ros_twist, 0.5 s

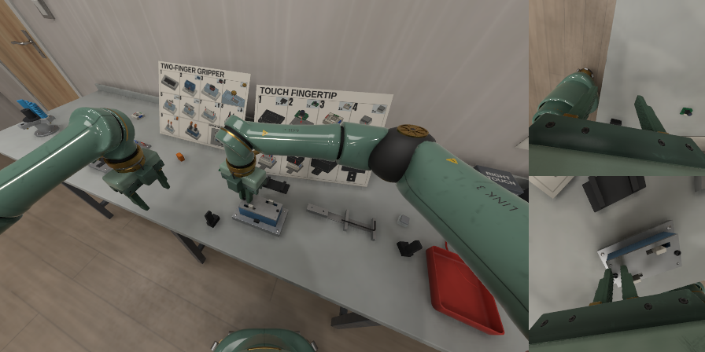R 478 53 72, 0 0 -100, -52 -85 0, 15. L 463 300 102, 0 0 -100, 92 -38 0, 66. Base. Head 0 48. Camera 174 1 503, 67 0 -75, 0 -100 0

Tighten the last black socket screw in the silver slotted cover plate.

right_twist: {linear: {x: 0.001, y: 0.002, z: 0.001}, angular: {x: 0.01, y: 0.02, z: 2.23}}
right_gripper: {position: 0.014}
left_twist: {linear: {x: 0.000, y: 0.000, z: 0.000}, angular: {x: 0.00, y: 0.00, z: 0.00}}
left_gripper: {position: 0.066}
cmd_vel: {linear: {x: 0.000, y: 0.000}, angular: {z: 0.000}}
head: {pan: 0.00, tilt: 0.00}
